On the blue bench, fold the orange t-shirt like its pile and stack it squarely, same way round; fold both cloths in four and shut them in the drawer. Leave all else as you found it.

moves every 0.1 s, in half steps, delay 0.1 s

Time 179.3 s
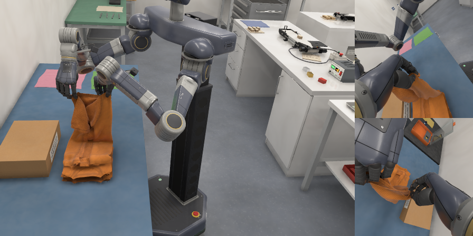C531 R407661552499599517504517402000t516549621i525558625m503557625r487552622l472554609e400655626 L442661555495599516530517406000t509451619i521444625m504441626r487450622l473448609e508654492

R503500514 L503500514 B504505500
R503500517 L505500518 B506507500
R505498518 L506500520 B507508500
R505498521 L505498521 B508508500
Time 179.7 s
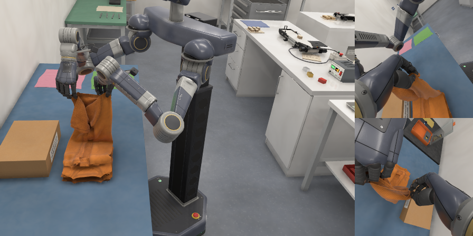C531 R407661552499599517504517402000t516549621i525558625m503557625r487552622l472554609e400657625 L442661555495599516530517406000t509451619i521444625m504441626r487450622l473448609e507654488

R505498527 L503498525 B509509499
R505498530 L503500528 B509510499
R505500530 L505500530 B509511500
R506500528 L506498531 B510511500
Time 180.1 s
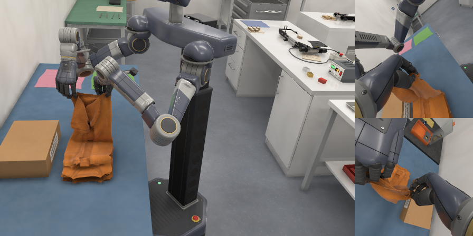C531 R406661552499599517504517402000t516549621i525558625m503557625r487552622l472554609e400659623 L442662555495599516530517406000t509451619i521444625m504441626r487450622l473448609e503654484

R505498530 L506498531 B511511499
R505498530 L505498530 B511512499
R503500531 L503500528 B510512500
R505498530503500500500 L505500530 B510511500
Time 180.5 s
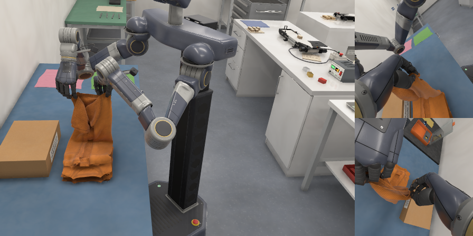C531 R406661552499599517503517402000t516549621i525558625m503557625r487552622l472554609e400661621 L442662555496599516530517406000t509451619i521444625m504441626r487450622l473448609e499654478

R506498528 L506498528 B509510500
R505498527500500500500 L505498527 B509509500
R505498524 L505500524 B508508500
R503500520 L503500520 B507507499
